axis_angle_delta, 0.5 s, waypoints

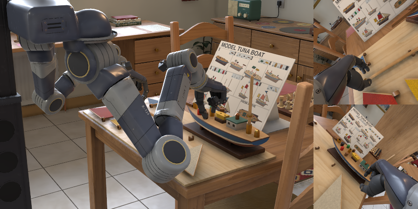R 479 -173 171, 17 5 -98, 95 25 18, 13, tips 15 27 124, 15 67 125, 6 43 74, -10 41 66, -22 39 60. L 524 357 58, 0 0 -100, -100 0 0, 22, tips 15 -28 125, 24 -65 125, 6 -66 126, -10 -40 66, -21 -39 59. Base. Camera -359 -1230 651, 50 81 -32, 85 -52 -1

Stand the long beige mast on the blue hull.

right position: 0.0 -0.1 -0.1; gripper: 1.4; thumb: 0.0 0.0 0.0; index: 0.0 0.0 0.0; middle: 0.0 0.0 0.0; ring: 0.0 0.0 0.0; little: 0.1 0.1 -0.1
left position: -0.1 -0.1 -0.6; gripper: 2.0; thumb: 0.0 -0.2 -0.1; index: 0.0 0.1 0.0; middle: 0.0 0.2 -0.1; ring: 0.0 0.0 -0.1; little: 0.0 0.0 0.0
base: 0.0 0.0 0.0
